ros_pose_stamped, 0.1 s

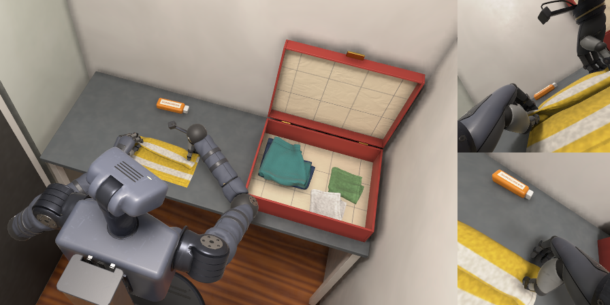R 571 11 24, -28 13 -95, 96 -3 -28, 43, tips 16 18 124, 21 75 125, 4 75 125, -13 76 122, -28 78 109. L 529 219 35, 67 -15 -72, -73 3 -69, 3, tips 12 -40 123, 17 -59 126, 2 -57 126, -13 -51 122, -27 -51 109. Base. Camera -316 -331 1484, 54 12 -83, 31 -95 7
right_pose: {position: {x: 0.5714, y: 0.0105, z: 0.0235}, orientation: {x: -0.715, y: -0.682, z: 0.058, w: 0.143}}
right_gripper: {position: 0.0426}
right_thumb: {thumb_x: 0.0155, thumb_y: 0.0178, thumb_z: 0.1244}
right_index: {index_x: 0.0208, index_y: 0.0755, index_z: 0.1250}
right_middle: {middle_x: 0.0043, middle_y: 0.0753, middle_z: 0.1249}
right_ring: {ring_x: -0.0127, ring_y: 0.0763, ring_z: 0.1219}
right_little: {little_x: -0.0278, little_y: 0.0779, little_z: 0.1090}
left_pose: {position: {x: 0.5292, y: 0.2194, z: 0.0349}, orientation: {x: -0.626, y: 0.685, z: -0.307, w: 0.213}}
left_gripper: {position: 0.0031}
left_thumb: {thumb_x: 0.0125, thumb_y: -0.0400, thumb_z: 0.1232}
left_index: {index_x: 0.0167, index_y: -0.0586, index_z: 0.1260}
left_middle: {middle_x: 0.0024, middle_y: -0.0575, middle_z: 0.1265}
left_ring: {ring_x: -0.0130, ring_y: -0.0509, ring_z: 0.1222}
left_little: {little_x: -0.0273, little_y: -0.0506, little_z: 0.1089}
base: {forward: 0.0000, left: 0.0000, turn_left: 0.000}

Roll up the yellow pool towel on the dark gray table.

right_pose: {position: {x: 0.5717, y: 0.0107, z: 0.0224}, orientation: {x: -0.715, y: -0.682, z: 0.057, w: 0.142}}
right_thumb: {thumb_x: 0.0149, thumb_y: 0.0178, thumb_z: 0.1243}
right_index: {index_x: 0.0208, index_y: 0.0756, index_z: 0.1249}
right_middle: {middle_x: 0.0043, middle_y: 0.0754, middle_z: 0.1249}
right_ring: {ring_x: -0.0127, ring_y: 0.0764, ring_z: 0.1219}
right_little: {little_x: -0.0277, little_y: 0.0781, little_z: 0.1090}
left_pose: {position: {x: 0.5283, y: 0.2197, z: 0.0348}, orientation: {x: -0.626, y: 0.685, z: -0.306, w: 0.212}}
left_gripper: {position: 0.0000}
left_thumb: {thumb_x: 0.0185, thumb_y: -0.0670, thumb_z: 0.1102}
left_index: {index_x: 0.0196, index_y: -0.0380, index_z: 0.1176}
left_middle: {middle_x: 0.0044, middle_y: -0.0475, middle_z: 0.1215}
left_ring: {ring_x: -0.0130, ring_y: -0.0499, ring_z: 0.1222}
left_little: {little_x: -0.0283, little_y: -0.0526, little_z: 0.1089}
